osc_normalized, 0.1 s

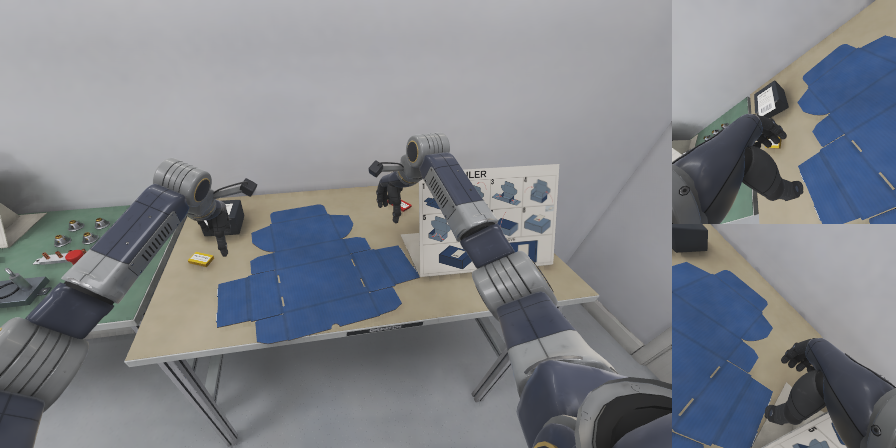R 694 -327 1037, -9 0 -100, 100 3 -9, 70, tips 15 5 124, 21 89 126, 4 90 125, -12 90 122, -28 92 108. L 680 109 1038, -9 0 -100, -100 -3 9, 70, tips 15 -5 124, 21 -89 125, 4 -89 125, -12 -90 122, -28 -92 108. Base. Camera 119 -23 1496, 75 -20 -63, -26 -97 0

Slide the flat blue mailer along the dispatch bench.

[-0.001, 0.000, -0.057, 0.000, 0.000, 0.000, -0.46, 0.000, 0.000, 0.000, 0.000, 0.000, 0.000, 0.000, 0.000, 0.000, 0.000, 0.000, 0.000, 0.000, 0.000, 0.000, -0.001, 0.002, -0.059, 0.000, 0.000, 0.000, -0.46, 0.000, 0.000, 0.000, 0.000, 0.000, 0.000, 0.000, 0.000, 0.000, 0.000, 0.000, 0.000, 0.000, 0.000, 0.000, 0.000, 0.000, 0.000]
